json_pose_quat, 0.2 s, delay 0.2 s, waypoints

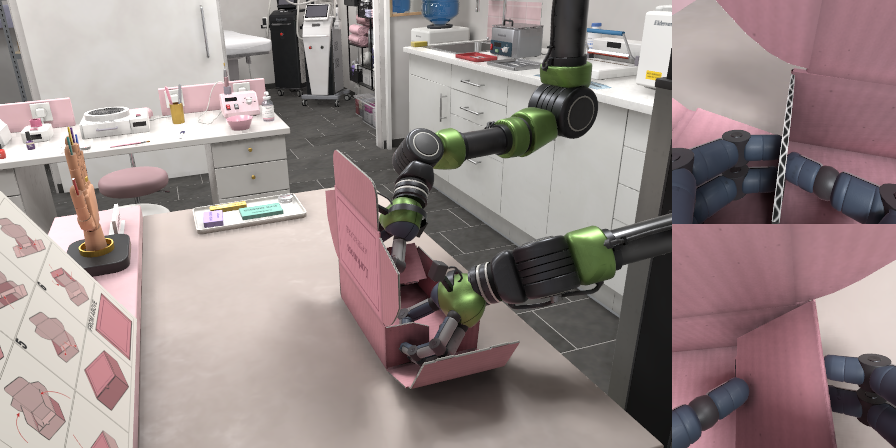R 523 -86 46, 58 4 -81, 1 -100 -4, 46, tips 0 -32 130, 12 31 131, -12 31 131. L 539 112 21, 83 11 -54, 12 -99 -3, 0, tips 0 7 127, 12 -8 130, -12 -8 129. Base. Camera 799 764 527, -24 -89 -39, -96 28 -5
{"right": {"position": [0.523, -0.086, 0.046], "rotation": [0.023, -0.952, 0.001, -0.304], "gripper": 0.046, "thumb": [0.000, -0.032, 0.130], "index": [0.012, 0.031, 0.131], "middle": [-0.012, 0.031, 0.131]}, "left": {"position": [0.539, 0.112, 0.021], "rotation": [0.041, -0.877, -0.045, -0.476], "gripper": 0.000, "thumb": [0.000, 0.007, 0.127], "index": [0.012, -0.008, 0.130], "middle": [-0.012, -0.008, 0.129]}, "base": [0.000, 0.000, 0.000]}

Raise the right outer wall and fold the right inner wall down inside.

{"right": {"position": [0.525, -0.093, 0.036], "rotation": [0.015, -0.950, -0.002, -0.313], "gripper": 0.015, "thumb": [0.000, -0.013, 0.121], "index": [0.012, 0.018, 0.126], "middle": [-0.012, 0.017, 0.125]}, "left": {"position": [0.536, 0.110, 0.015], "rotation": [0.030, -0.872, -0.050, -0.487], "thumb": [0.000, -0.003, 0.121], "index": [0.012, 0.001, 0.126], "middle": [-0.012, 0.000, 0.125]}}
